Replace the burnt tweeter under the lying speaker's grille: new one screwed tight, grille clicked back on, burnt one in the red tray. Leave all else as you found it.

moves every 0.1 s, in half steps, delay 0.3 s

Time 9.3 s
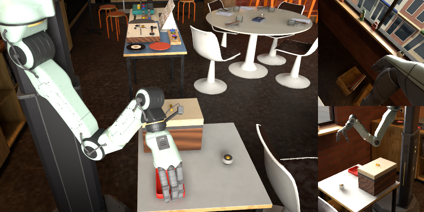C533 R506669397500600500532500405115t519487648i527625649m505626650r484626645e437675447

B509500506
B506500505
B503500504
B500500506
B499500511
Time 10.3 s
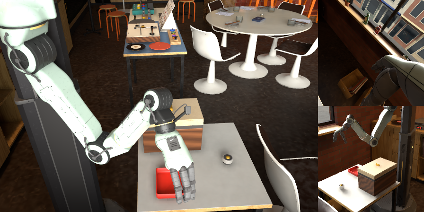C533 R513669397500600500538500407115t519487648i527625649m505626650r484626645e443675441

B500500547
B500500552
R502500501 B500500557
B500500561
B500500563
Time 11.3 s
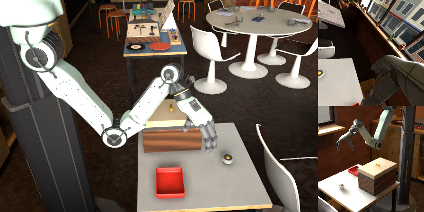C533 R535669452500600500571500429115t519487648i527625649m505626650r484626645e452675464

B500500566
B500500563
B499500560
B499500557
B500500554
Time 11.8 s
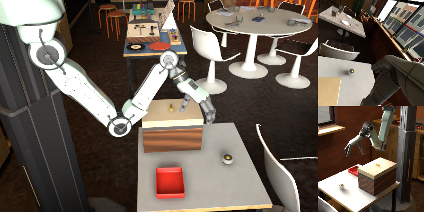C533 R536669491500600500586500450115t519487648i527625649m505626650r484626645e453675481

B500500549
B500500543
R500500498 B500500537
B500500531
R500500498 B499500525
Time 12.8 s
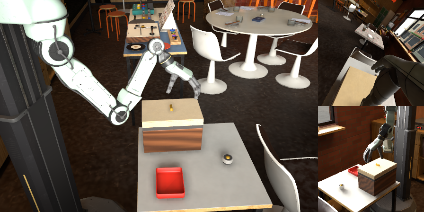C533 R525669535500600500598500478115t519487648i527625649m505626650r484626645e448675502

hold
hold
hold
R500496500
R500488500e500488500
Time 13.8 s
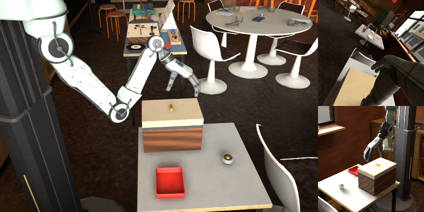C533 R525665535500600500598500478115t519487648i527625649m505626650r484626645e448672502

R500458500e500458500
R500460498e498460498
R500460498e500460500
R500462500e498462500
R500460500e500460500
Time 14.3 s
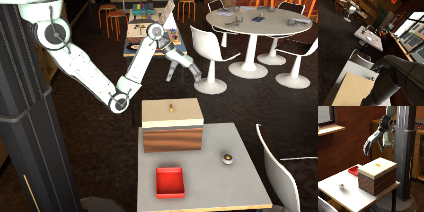C533 R525652535500600500598500478115t519487648i527625649m505626650r484626645e449660503

R500460500e500460500
R500462500e498460500
R500460500e498460500
R498458500e500458500
R500460500e498460500
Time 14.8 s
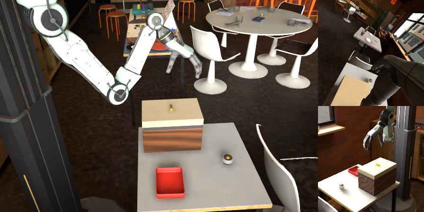C533 R525641535500600500598500478115t519487648i527625649m505626650r484626645e449649503

R500468500e494462496
R500480500e494474494
hold
hold
hold
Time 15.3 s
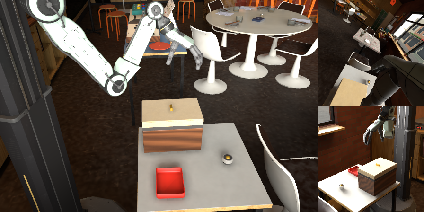C533 R525631535500600500598500478115t519487648i527625649m505626650r484626645e448638502

hold
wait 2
Ri501500500r500496501
Ri502500500m501500500r500473498
Ri503500500m502500500r501433476
Rm503500500r502431446
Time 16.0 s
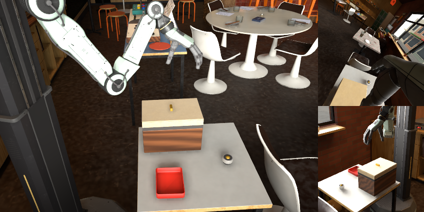C533 R525631535500600500598500478115t519487648i527625649m505626650r484626645e448637502

Rr503458440
Rr502489461
Rr501501487
Rr500500496
R498504498t500502501i500495501m500498500
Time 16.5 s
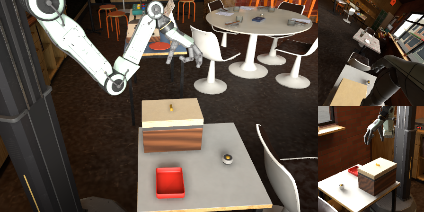C533 R525631535500600500598500478115t519487647i530625649m508626650r486549595e448636502

R494514498500496500500t500506501i500492501m500494500
R488528496500492500500t500509501i500490500m500491500r500500499
R480552493500490500500t500511501i500490500m500490500
R472570491500486500500t500509501i500490500m500489500
R468584487500482500500t500506500i500490500m500489500
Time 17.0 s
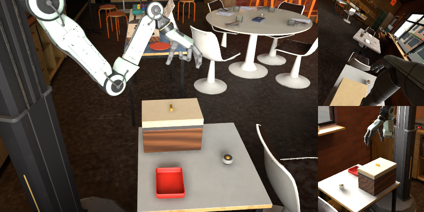C533 R524632535500600500598500479114t520489648i530620650m508623650r486548580e447637501

R464590487500480500500t500503498i500489500m500489500
R464592489502480500500t500502498i500489500m500489500
R466590489502482500500t500506500i500489500m500489500
R476584491500486500500t500509500i500490500m500489500
R486572494500492500500t500511500i500490500m500490500
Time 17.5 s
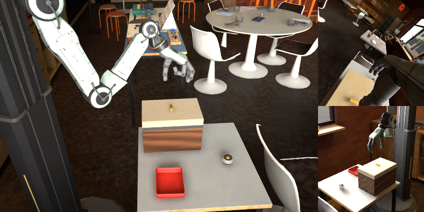C533 R517651532500600499600500494083t520502649i530603650m508606650r486549580e431646489

R492552498t500511500i500495500m500490500
R498532500t500511500i500495500m500495500
R500514500t500511500i500496500m500495500
Rt500511500m500496500
Rt500505499i500496499m500495499r500500499
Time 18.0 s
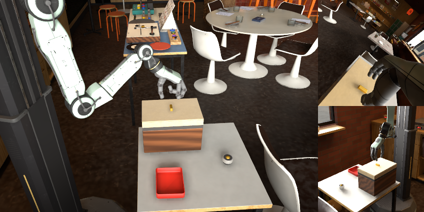C533 R511672530499600500600501505054t520515649i530587650m508589650r486549580e417649479

Rt500499500i500499500m500499500r501500500
R500504498t500501500i500498500m500498500r500500501
R500520494500498498500t500504500i500496500m500496500r500500501
R502534490t500505500i500495500m500495500
R500542490t500505500i500495500m500495500
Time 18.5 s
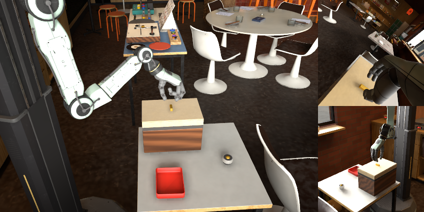C533 R511674530500600500600500505037t520526648i530582650m508582649r487549579e416649478

R500542494t500504500i500496500m500496500
R500538498t500504500i500495500m500495500
R500528500t499504500i500495500m500495500
R500514500t499505500i500495500m500495500
Rt500505500i500495500m500495500
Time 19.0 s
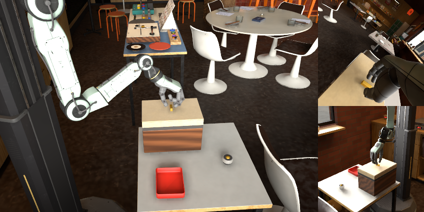C533 R511683528500600500600500505025t520532649i530576650m508576650r487549580e413650476

R500506498t500506500i500495500m500495500
Rt500507500i500500499m500501500
Rt500508499i500501499m500501499
Rt500510499
Rt500510499
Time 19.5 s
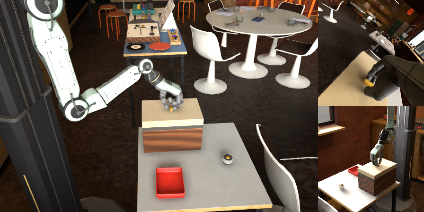C533 R511686528500600500600500505016t520535649i531570651m508570650r487549580e412650475

Rt500509499
Rt500510499
Rt500509499
hold
Rt502520493i499492498m499492497r500500497
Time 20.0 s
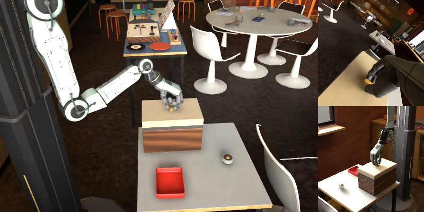C533 R511685528500600500600500505012t520540650i531572650m508572650r487549580e412650475

Rt504534485i497485494m499485493r500500496
Rt505542478i497480492m499481490
R502508500t505540479i497481492r500500496
R502506500t505541479i497481492m498481491
R502498500r500500497
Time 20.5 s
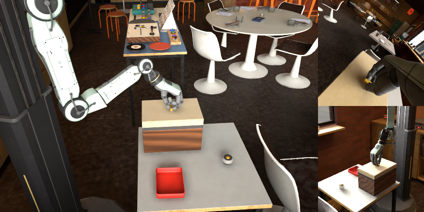C533 R511686528500600500600500505007t520545650i531570650m508570649r487549578e412650475

R502490502r500501497
R502482500
R502472500r500501497
R500458500
R498460500r500501497
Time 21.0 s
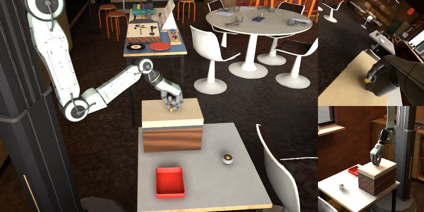C533 R511686528500600500600500505005t520545649i532570649m508570649r487549573e412650475

R500460500
R502468500
R500482500r500501499
hold
hold
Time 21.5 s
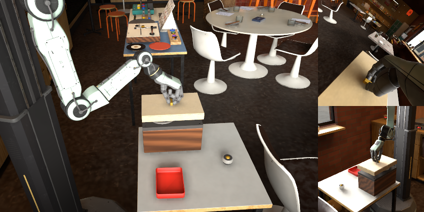C533 R511676528501600500600499505005t520545649i532570649m508570650r487551568e414649477

hold
R512498488t505538482i496482493m499483491
R523498471t504534485i496484494m499485492
R539500449t503530487i496486495m498486493
R552500431t503528488i497487495m498488494
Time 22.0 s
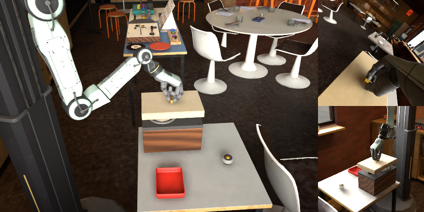C533 R511674528500600500600500505005t520545649i532570649m508570650r487552567e415649477

R562498418t503526490i498488496
R566498414t502525490m500489495
R566498412t502524491
R566498412i498489496m499490496
R566498414t502523491
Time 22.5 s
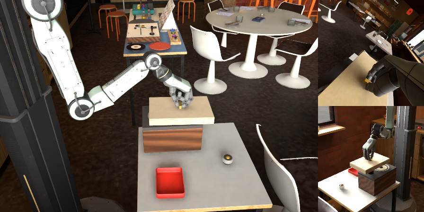C533 R522674513500600500600500506006t520545649i531570650m508570649r487552567e419649477

R568498414
R568498412
R566498412
R566498414t502523492i498490496
R566498414
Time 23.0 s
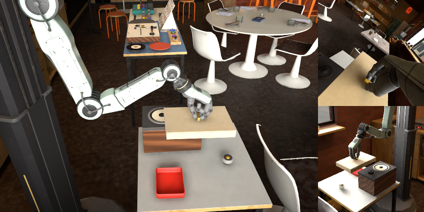C533 R541674489500600500600500506006t520545649i531570650m508570650r487552567e431647474

R566498412
R566498412
R566504414
R562514418
R548546439
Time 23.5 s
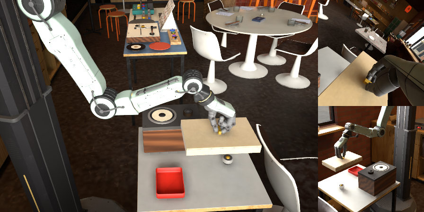C533 R559674465500600500600500506006t520545649i531570650m508570650r487552567e448641467

R531578461
R514600484
R502606500
R494610508
R494608510
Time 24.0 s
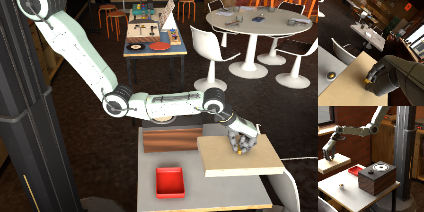C533 R574684446499600500600501506006t520545649i531570650m508570650r487552567e461634459

R496596508
R496578508
R496556506
R498536506
R500524504
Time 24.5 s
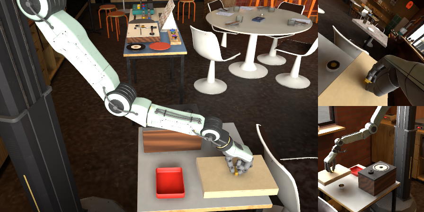C533 R574712446500600500600500505006t520545649i531570650m508570650r487552567e463632459

R498522502
R500512502
hold
hold
hold
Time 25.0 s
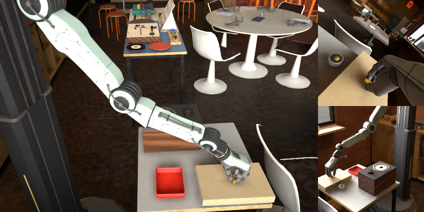C533 R573723447500600500600500505006t520545649i531570650m508570650r487552567e468629458

Rt501511497i499495499m500495498
R498500500t500499500i500499500m500499500
Ri500501500m500501500
R500496500
R500484500500504500500t500500499i500501500m500501500
R500466500500510500500i500501500m500501500
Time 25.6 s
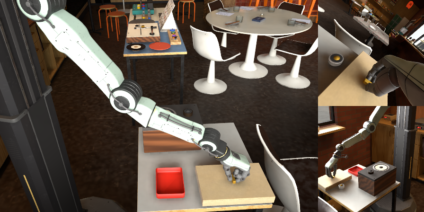C533 R573723447500600500600500505009t520543650i531571650m508570650r487552567e468629458

R500446500500516500500t500496500i500505500m500505500r500500501
R500432500500518500500t500491500i500509500m500508500r500498505
R500420502500522500500t500489500i500511500m500510500r500497508
R500408502500528500500t500489499i500512500m500511500r500497508
R496402510500532502500t500489500i500511500m500511500r500499506
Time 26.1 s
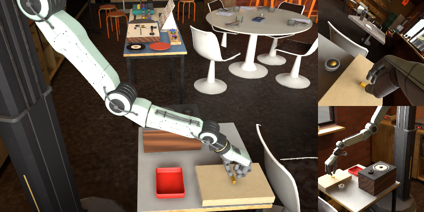C533 R573714447501600500600499497015t520540649i531575650m508575650r487551568e463633460

R487402526500536502500t500489500i500511500m500511500r500500504
R477414549500542502500t500489500i500511500m500511500
R466436573500544502500t500489500i500511500m500511500
R458460589500542502500t500489500i500511500m500511500r500500501
R453484597500538502500t500489500i500511500m500510500
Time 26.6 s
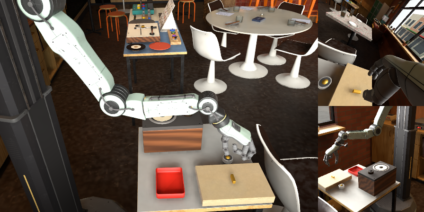C533 R571689451501600500595499467051t519523649i531593650m508592650r487548579e456637465

R453498601500534502500i500506500m500506500
R453502603500534502500i500502500m500502500
R451504603500534502500i500498500
R451504603500534502500m500499500
R451504603500532504500i500498500
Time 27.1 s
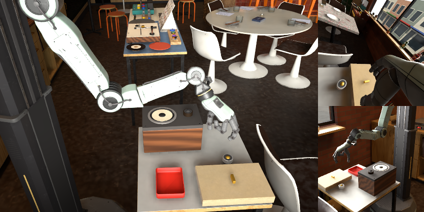C533 R559682475501600500576499435081t519508649i531608650m508607650r487548580e449641477

R453502603500532504500
R453502601500534502500
R453502601502534502500
R453504599502532504500
R457502593500530504500
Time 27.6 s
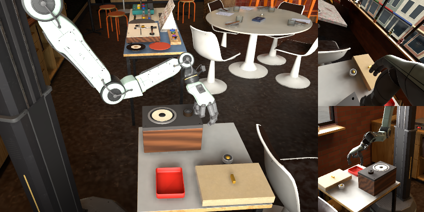C533 R546682503501600500551499414080t519507649i531606650m508606650r487548580e448639490

R464502579500524502500
R473502555502516502500
R485502532502510502500
R494500514
R498500502
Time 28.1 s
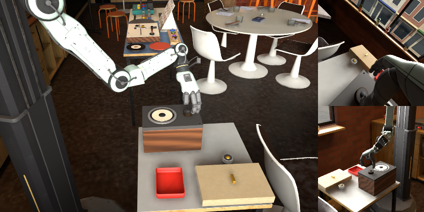C533 R534682526502600499526499403080t519507649i531606650m508606650r487548580e452634504

hold
R500502500500500502500
hold
hold
R498508500500508500500t500502500i500497500m500497500
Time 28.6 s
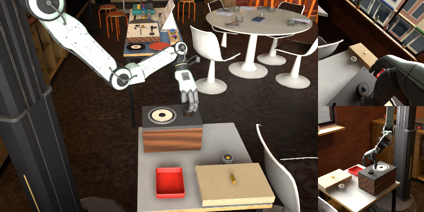C533 R533682529501600500523500403080t519507649i531606650m508606650r487548580e453632506

R496520502500520500500t500504500i500495500m500495500
R496532502500530500500t500504500i500495500m500495500
R498538502500536500500t500504500i500495500m500495500
R498536502500546500500t500504500i500495500m500495500
R500530500500552500500t500504500i500495500m500495500
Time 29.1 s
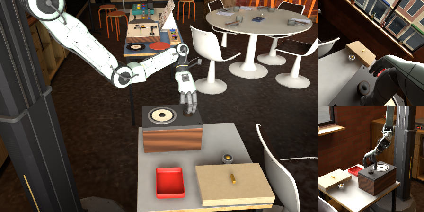C533 R532686529500600500513500401074t519509649i531602650m508602650r487548580e454631507

R500522500502542500500t500504500i500495500m500495500
R500514500502528500500t500504500i500495500m500495500
R500506498500514500500t500504500i500495500m500494500
Rt500504500i500495500m500494500
Rt500504500i500495500m500494500
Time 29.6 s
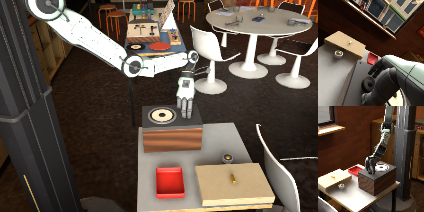C533 R532694530501600500473500404060t520515649i531594650m508594650r487548580e465621513

Rt500504500i500495500m500494500
Rt500505500i500495500m500494500
Rt500505500i500495500m500494500
Rt500501500i500495500m500500499
Rt500506499i500497499m500496498
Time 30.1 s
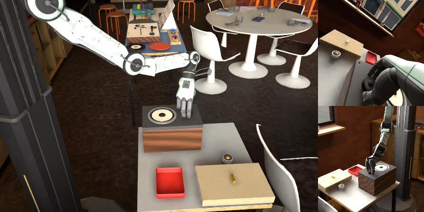C533 R532695529501600500469500405046t520521649i531586650m508585650r487548580e468619513

R500500502t501518497i499493498m499491497r500500497
Rt502529493i498488496m499485495r500500496
Rt503531492i498486496m499484495
Rt503531492i498484496m500483494r500500497
R500498500500488500500r500500497
R500498500500472500500r500500497
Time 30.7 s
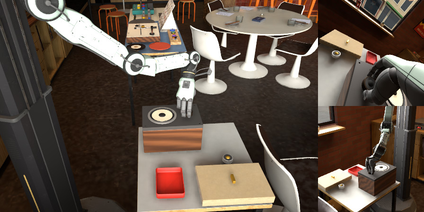C533 R532695529501600500470500405040t519525649i531583650m508584650r487548576e467619513

R500498500500454500500r500501497
R502500500500440500500t499530492r500501497
R502500502500432500500
R502498502500430498500t497530492m500485495r500501497
R502498502500432498500
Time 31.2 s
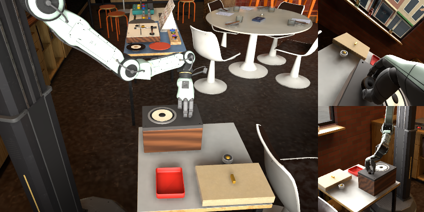C533 R532695529500600500495500400039t524525649i530584650m508582650r487549572e462625511

R500500502500432498500
R500500500500432498500t499530491r500502498
R498500500500432500500
R498500500500434500500
R498500500500434500500
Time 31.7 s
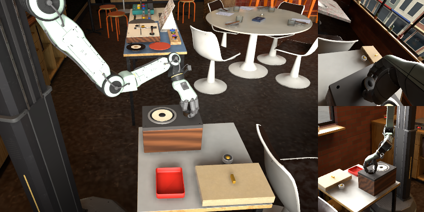C533 R532694529500600500556500417039t521525649i531583650m508583650r487550568e445638501

R498500500502434500500
R498500500502432500500
R498500498502434500500
R498500498502436500500
R498500498502438500500
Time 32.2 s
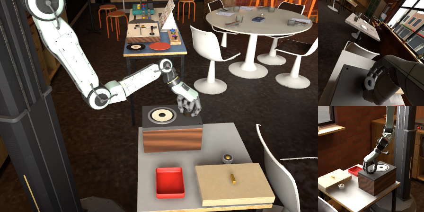C533 R532694530500600499594500467039t520525648i531583650m508583650r487552567e432645489

R498498498502442500500
R498500498500442502500
R498500498500442502500
R498500498502442502500
R498500498502442502500
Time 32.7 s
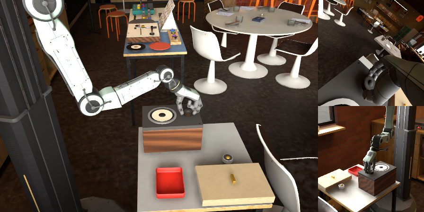C533 R532694530501600500597499525039t520525648i531583650m508583650r487552567e426648481

R498500498500442502500
R498500498500440502500
R498500496500436502500
R498498496500434504500
R500498496500434504500
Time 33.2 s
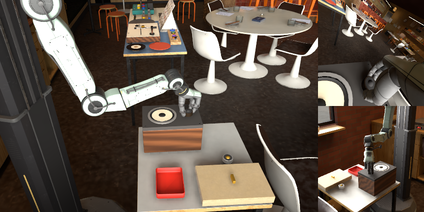C533 R532694530502600499569499573039t520525648i531583650m508583650r487552567e431647480

R500500496500434504500
R500498496500432502500t499530492m499483494
R500498496498432502500
R500498496498432504500
R500498496498432504500
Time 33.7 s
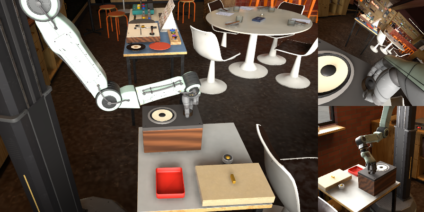C533 R532694530502600500513499599039t520525648i531583650m508583650r487552567e447641481

R502498496498432502500
R502498498498434502500
R502498498498436502500
R502498498498448502500
R502498498498464502500
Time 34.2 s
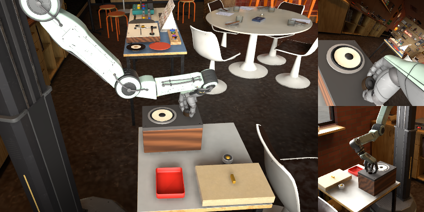C533 R532694530501600501451500587039t520525648i531583650m508583650r487552567e466630485

R502498498498480502500
hold
R502498498498500500500
hold
hold
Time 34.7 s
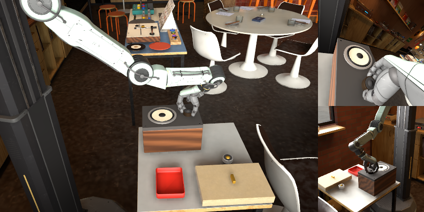C533 R532694530500600501423500564039t520525648i531583650m508583650r487552567e478619491

R502498498498504500500t499524494i499488497m500486495
R502498498498508500500t499509498i500495499m500495498
Rt500499500i499500500m499500500
Ri499501500m499500500
Rm500501500
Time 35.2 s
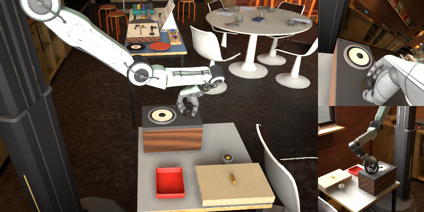C533 R532694530501600500424500565040t520525648i531583650m508583650r487552567e477619491

R502500498500504502500t500499500i500501500
R500500498500516502500t500498500i500502500m501502500
R500500498500530500500t500495500i500506500m500507500r500499503
R498500498500546500500t500495500i500508499m500509499r500498506
R498500498500558500500t500498500i500505500m500506499r500499506
